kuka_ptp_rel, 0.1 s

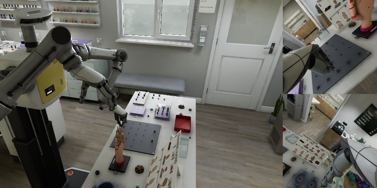R joints 70 75 -26 117 -100 102 -128, 515 -258 573, 0 0 -100, 100 0 0, 104, tips 9 -10 133, 25 112 135, 7 113 135, -11 113 131. L joints 53 64 -122 126 -18 -63 121, 411 238 66, 0 0 -100, -99 13 0, 0, tips 18 -46 134, 18 -58 135, 7 -47 70, -11 -44 62. Torso joints 881. Base. Camera 811 -812 951, -20 85 -49, 97 24 1

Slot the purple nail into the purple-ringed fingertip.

L: SET_middle({middle_x 0.0, middle_y -1.0, middle_z 0.1})
